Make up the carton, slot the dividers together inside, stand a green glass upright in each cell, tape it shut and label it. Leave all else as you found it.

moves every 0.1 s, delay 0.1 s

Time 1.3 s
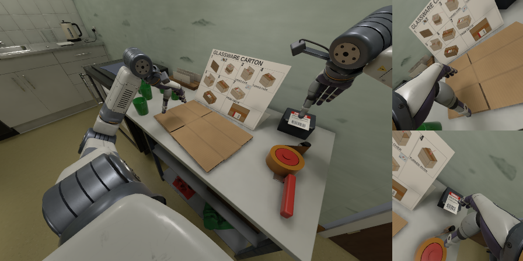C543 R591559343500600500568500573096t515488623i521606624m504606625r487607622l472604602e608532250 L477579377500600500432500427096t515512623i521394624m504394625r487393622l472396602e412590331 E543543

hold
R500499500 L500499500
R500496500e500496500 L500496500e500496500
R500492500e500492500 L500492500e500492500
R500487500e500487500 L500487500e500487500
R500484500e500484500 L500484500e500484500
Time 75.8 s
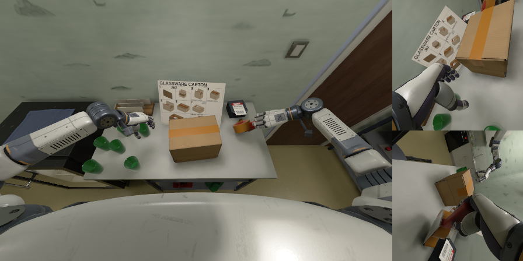C557 R585643353472585545408490463017t513532624i521563625m504566625r488556621l472561609e627591265 L438637338495600495438493422068t515495625i521412625m504412625r488411622l472410608e368578264 E500557

R509527469500501496500t505516495i499493498m500492497
R509529470500502497500
R508532473499502497500t507517495
R507533476499503498500i500494498m500493498
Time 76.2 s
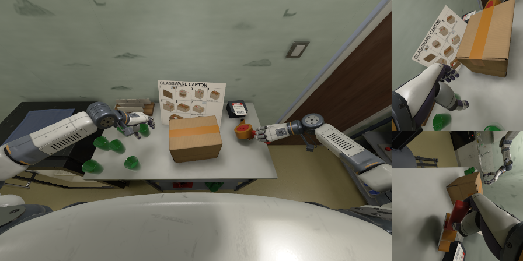C557 R589654340478586546407495464018t512531624i521563625m504565625r488557621l472561609e631589254 L439637338495600495438493422068t515495625i521412625m504412625r488411622l472410608e368578264 E500557

R506533479500503498500
R506535481500503498500
R505537483500503499500t507516495e496509491
R504538485i499492497
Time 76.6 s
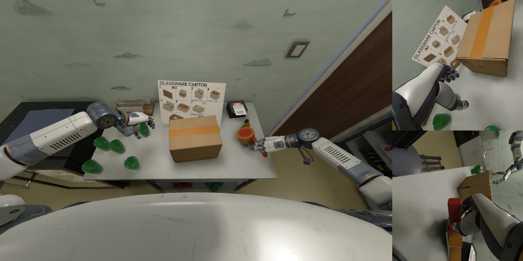C557 R592670330483587547405499468018t513532624i522564625m504566625r488557621l472561609e631591247 L439637338495600495438493422068t515495625i521412625m504412625r488411622l472410608e368578264 E500557

R504537488500501500500i499491497
R502532492t504515495
R501526495500501499500t501512497i499493498m500496499r500502501
R500514498t498504499i500498499m500500499r500502501 L500500500
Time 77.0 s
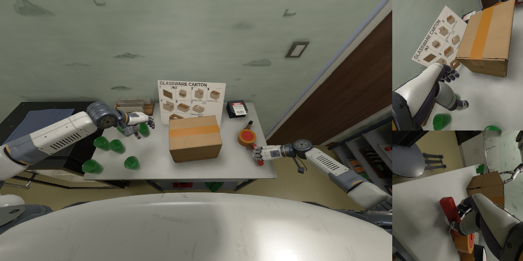C557 R593684326483586548405499469017t520532624i521565625m504562624r488555619l472561609e627597246 L439637338495600495438493422068t515495625i521412625m504412625r488411622l472410608e368578264 E500557

R501507498t497499500i500501500m500503501r500504502l500501500
Rt497497500i501503500m500505501r500506502l500504500
Rt498495500i500505500m500507501r500508502l500506500
Rt497488500i500511500m500510500r500520504l501513501
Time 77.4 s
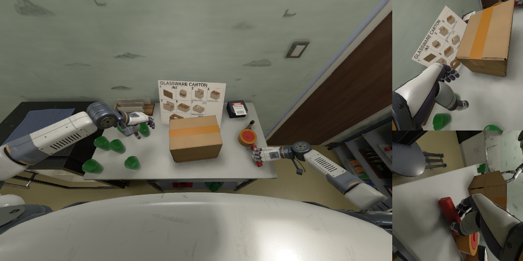C557 R594685326484586549405500470023t518529624i521567625m504566625r488555617l472563609e627599246 L439637338495600495438493422068t515495625i521412625m504412625r488411622l472410608e369578264 E500557

Ri500507500r500521504l500512500
Rt498493500i500504500r500522505l500510500
Rt499498500r500522504
Rr499506501
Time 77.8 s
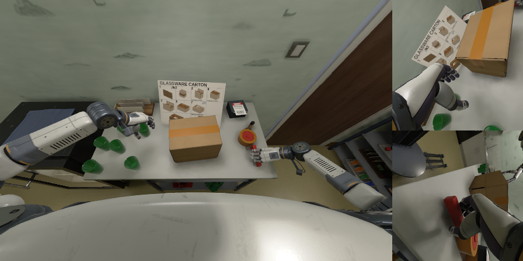C557 R594686325484586548405499469041t515519624i521575625m504574625r488574621l473575609e626599246 L439637338495600495438493422068t515495625i521412625m504412625r488411622l472410608e368578264 E500557

R500496501t500499500i500502500m500502500r499500500l500503500
R500483501500501500500r499496500l500502500
R500469501500502500500t500497500i500503500m500504500r500499500l500503500
R500461501500503500500
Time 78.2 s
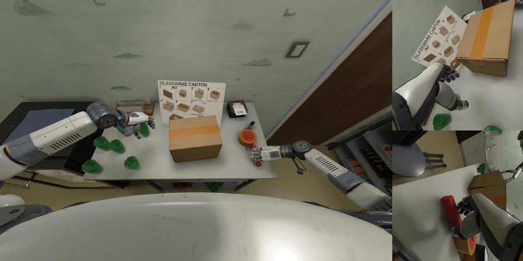C557 R594682326485586548404500470044t515518624i521577625m504576625r487579622l472579609e627598245 L439637338495600495438493422068t515495625i521412625m504412625r488411622l472410608e368578264 E500557

R500461501499503500500t500496500i500503500m500503500r500502500l500503500e518468495
R500460502500503500500
R499463501500503500500
R499476501
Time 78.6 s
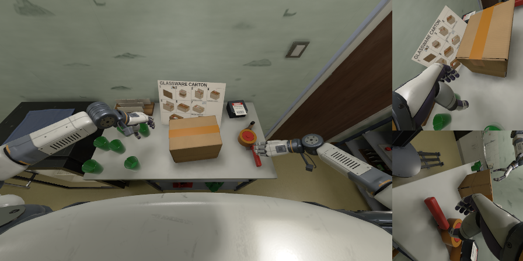C557 R594666326487587548403500475051t515514624i521580625m504580625r487580622l473582609e634585243 L439637338495600495438493422068t515495625i521412625m504412625r488411622l472410608e368578264 E500557

hold
hold
hold
hold
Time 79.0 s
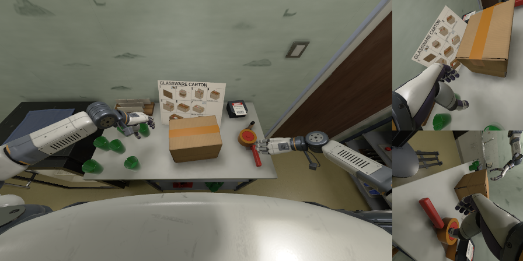C557 R593662326488587548403500476051t515513624i521580625m504580625r487580622l473582609e636581242 L439637338495600495438493422068t515495625i521412625m504412625r488411622l472410608e368578264 E500557

hold
R501500500
hold
R501500501
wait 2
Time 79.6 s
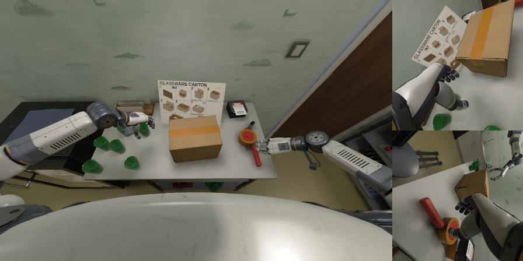C557 R594662327488587549403500476051t515513624i521580625m504580625r487580622l473582609e636581242 L439637338495600495438493422068t515495625i521412625m504412625r488411622l472410608e368578264 E500557

hold
R489501506495500503500 L502508499502506496500
R477501513490500507500t500498500i500503500m500503500r500503500l500503500 L504516498504512491500
R470501518488500508500 L504521498505515489500
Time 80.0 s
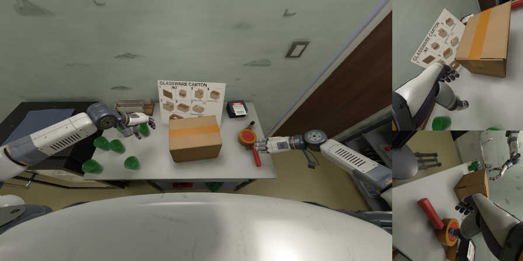C557 R591662328485588545403496476052t515513624i521580625m504580625r487580622l473582609e635583244 L439639338499600496434496425068t515495625i521412625m504412625r488411622l472410608e368578264 E500557

R471502519488500508500t500498500i500502500 L503520499506515489500
R471503518488500508500 L503520499506515489500
R471503517488499508500t500497500i500502500m500502500r500502500l500502500 L504520498506515490500
R471502517488499508500 L505520498507515490500
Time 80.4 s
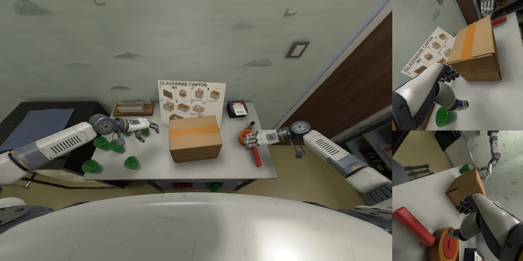C557 R579663335474592529404481478056t515511624i521583625m504583625r487583622l473585609e628594254 L442647337514599503420513441068t515495625i521412625m504412625r488411622l472410608e368579261 E500557

R471502517488500508500 L505520499507515489500
R471503517488500508500 L504520500506516489500e512524501
R471503518488500508500t500496500i500504500m500504500r500504500l501501500 L504520499506516489500
R471503518488499508500 L505520499507516489500
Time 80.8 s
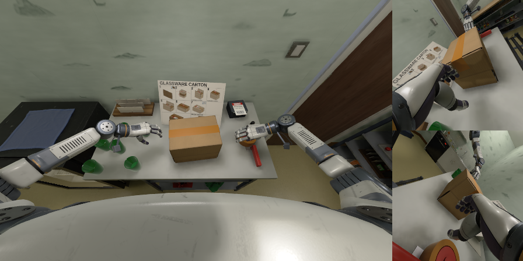C557 R568664340465592515407468481060t515509625i521584625m504584625r487585622l472587609e619602266 L444654337528596506413528458068t515495625i521412625m504412625r488411622l472410608e371587260 E500557

R471503517488499508500l500502500 L505521499507515489500
R471503517488500508500l499502499 L505521499506515489500
R473503516489500508500 L504519499506514490500
R483501511493500505500 L503513499504510494500
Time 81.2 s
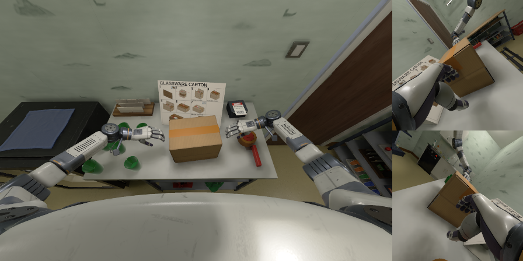C557 R554665348453588498413453488067t515506625i521588625m504588625r487589622l473588609e606606279 L447663337546589506413546483068t515495625i521412625m504412625r488411622l472410608e379599262 E500557

R493500504
R500500500
hold
hold
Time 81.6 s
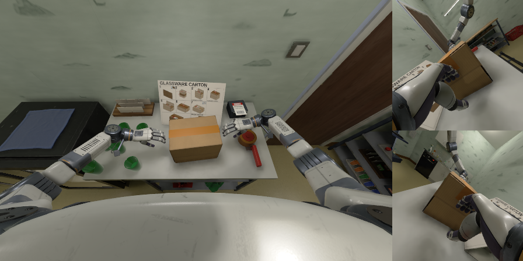C557 R551666349450586494414450490067t515505625i521588625m504588625r487589622l473587610e600607284 L447666336550587505414550490068t515495625i521412625m504412625r488411622l472410608e383603264 E500557

hold
hold
L499500502
L500499502
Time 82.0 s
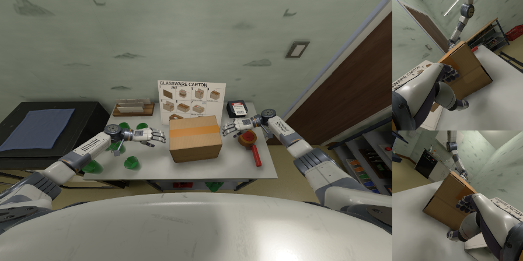C557 R551666349450587494414450490067t515505625i521588625m504588625r487589622l473587610e600607284 L447666336549587506414550489068t515495625i521412625m504412625r488411622l472410608e383603264 E500557

hold
hold
hold
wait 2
Re505500500 Le497500500
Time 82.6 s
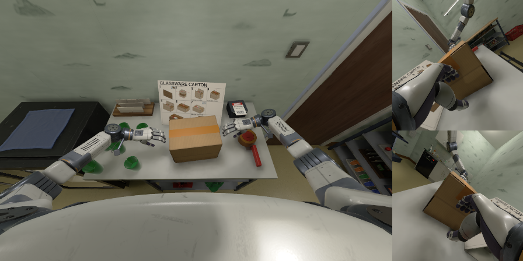C557 R551666349450587494414450490067t515505625i521588625m504588625r487589622l473587610e600607284 L447665337549587506414550489068t515495625i521412625m504412625r488411622l472410608e383603264 E500557

R500499500e507503499 Le495502499
Re507506498 L500499500e495504499
Re506508497 Le495505498
Re506509497 Le494506498
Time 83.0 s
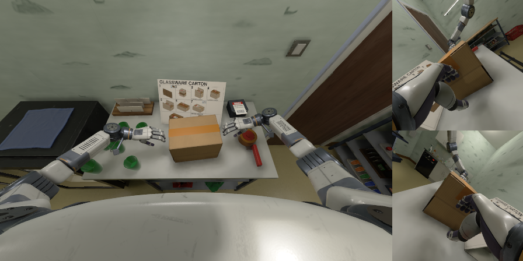C557 R551664349450587494414450490067t515505625i521588625m504588625r487589622l473587610e602606284 L447664337549587506414550489068t515495625i521412625m504412625r488411622l472410608e382602264 E500557

Re507511497 Le494507498
Re508512497 Le493508498
Re508513497 Le493509498
Re509514497 L500499500e492510498
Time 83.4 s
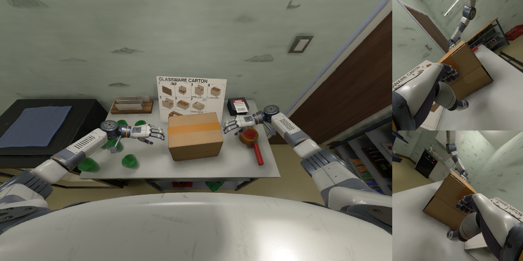C557 R551658349450587494414450490068t515505625i521588625m504588625r487589622l473587610e605605283 L447658337549587506414549489068t515495625i521412625m504412625r488411622l472410608e380599264 E500557

Re509514497 Le492510498
Re509515498 Le492511498
Re508515498 Le493512498
Re508516498 Le493512498
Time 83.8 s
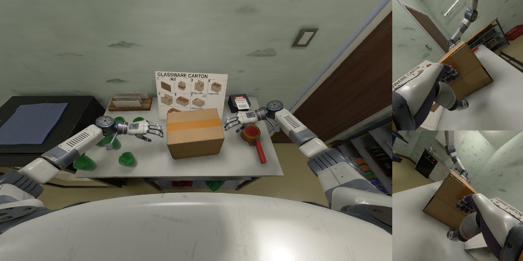C557 R551649349450587494414450490068t515505625i521588625m504588625r487589622l473587610e609602282 L447649337549587506414550489068t515495625i521412625m504412625r488411622l472410608e376595263 E500557

Re508516498 Le493512499
Re508516499 Le493512499
R500499500e507516499 Le494512499
Re506515499 Le494512499
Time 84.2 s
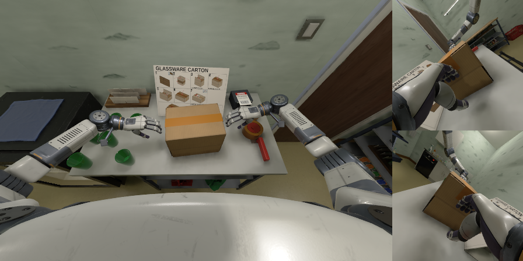C557 R551640349450587494414450490068t515505625i521588625m504588625r487589622l473587610e612599281 L447640337549587506414550489068t515495625i521412625m504412625r488411622l472410608e374591262 E500557

Re506515500 Le495512499
Re505515500 Le495512499
Re505515500 Le495512499
Re505515501 Le495512499
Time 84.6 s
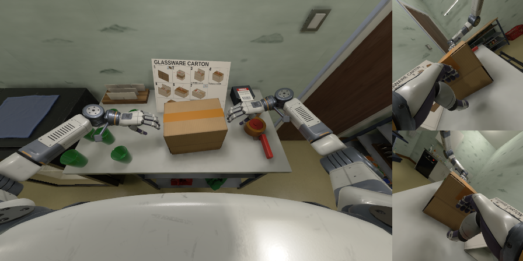C557 R551631349450587494414450490068t515505625i521588625m504588625r487589622l473587610e614597281 L447631337549587506414549489068t515495625i521412625m504412625r488411622l472410608e371587262 E500557

Re505515501 Le495512499
R500500500e505515501 Le495513500
Re505515501 L500501500e496513500
R500501500e504515502 Le496513500
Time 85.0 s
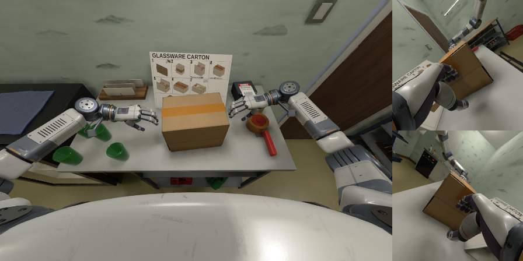C557 R551622349450587494414450490068t515505625i521588625m504588625r487589622l473587610e616594281 L447622337549587506414549489068t515495625i521412625m504412625r488411622l472410608e369583262 E500557

Re503513502 Le497511500
Re502511501 Le498510500
Re502508501 Le498508499
Re502507501 Le498507500
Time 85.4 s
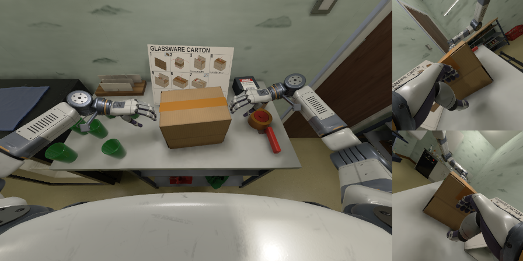C557 R551614349450587494414450490068t515505625i521588625m504588625r487589622l473587610e618591281 L447614337549587506414550489068t515495625i521412625m504412625r488411622l472410608e368579262 E500557

R500501500
Re501504501 Le499504500
L500501500
hold
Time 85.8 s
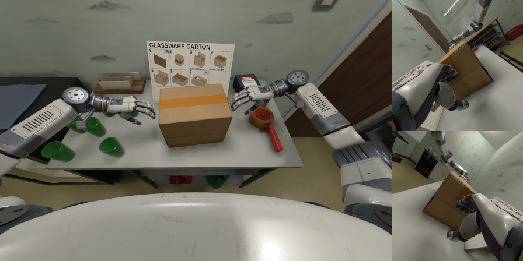C557 R551611349450587494414450490068t515505625i521588625m504588625r487589622l473587610e618590282 L447611337549587506414550489068t515495625i521412625m504412625r488411622l472410608e368578262 E500557

L500500500
hold
hold
Le501504499
Le503510498
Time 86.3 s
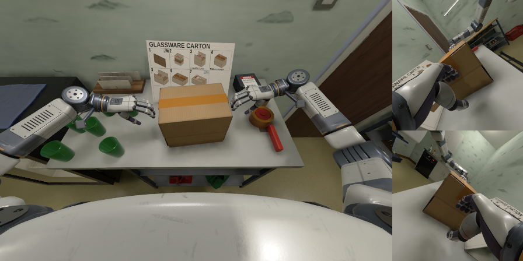C557 R551610349450587494414450490068t515505625i521588625m504588625r487589622l473587610e619590282 L447610337549587506414550489068t515495625i521412625m504412625r488411622l472410608e368578262 E500557

Le506517497
Le508520498
Le508520497
hold
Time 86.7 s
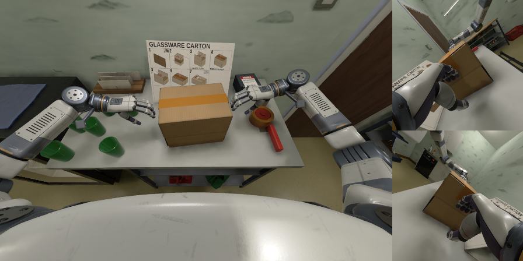C557 R551610349450587494414450490068t515505625i521588625m504588625r487589622l473587610e619590282 L447610337549587506414550489068t515495625i521412625m504412625r488411622l472410608e370583261 E500557

hold
hold
R492501499 L508501500
R483502497 L516501500500500499500
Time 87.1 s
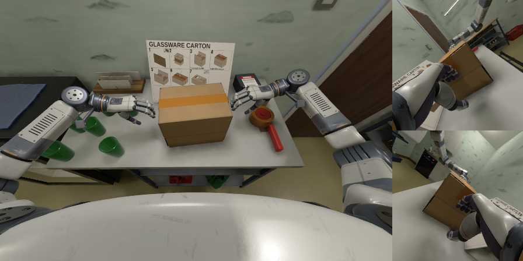C557 R551610349450587494414450490068t515505625i521588625m504588625r487589622l473587610e619590282 L447610337549587506414550489068t515495625i521412625m504412625r488411622l472410608e371586261 E500557

R478502496 L522501501
R479498497499500500500 L521498502
R487486498493501502500 L514487503494500497500
R494476498486501503500 L507476503487501493500
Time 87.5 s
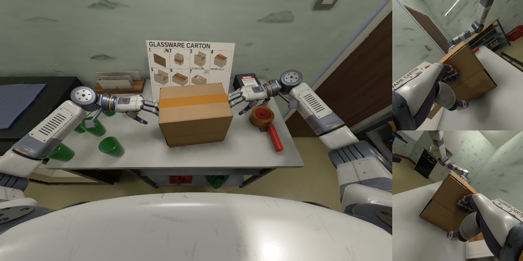C557 R544610348450586493414450491064t515505625i521588625m504581624r487589622l473587610e617591283 L455610338550586505414551489064t515495625i521412625m504418625r488411622l472410608e373589264 E500557

R497475499482502504500m500509501 L504475503483501492500m500491501
R497481498481502503500m500511501 L504481502482500493500m500489501
R497487498481502502500m500513501 L504487501481499494500i500497500m500488501
R497490497481502502500i500503500m500514501 L504490501482499494500m500486500
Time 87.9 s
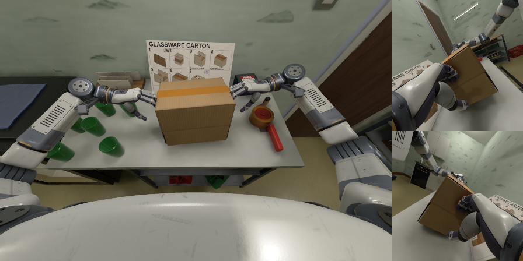C557 R543601347445580474417445507063t515505625i521586625m504581625r487588622l473587610e616590286 L456601338559580486420555476063t515495625i521414625m504419625r488411622l472410608e375589268 E500557

R497491497481502502500i500504500m500515501 L504492500482500494500i500496500m500486500
R497492497481502502500m500515500e499497504 L504492500481500494500i500495500m500485500
R496492497480502502500i500504500m500515500 L504492500481500495500m500485499
R496492497480502502500i500504500m500515500 L504492500481500495500
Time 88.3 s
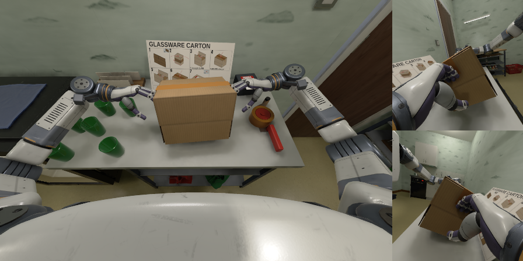C557 R543597346441570459419446522065t515505625i521586625m504584626r487589622l473587610e615589287 L456597338565570471425555463065t515495625i521414626m504416625r488411622l472410608e377590271 E500557

R496492496481502502500i500504500m500515500 L505492500481500495500i500495499m500486499
R495493496481502502500i500504500m500514499 L505493499482499495500
R495495496481502501500i500504500 L506495499482498495500
R495497496482503501500i501505500 L506497499482497496500i501495500
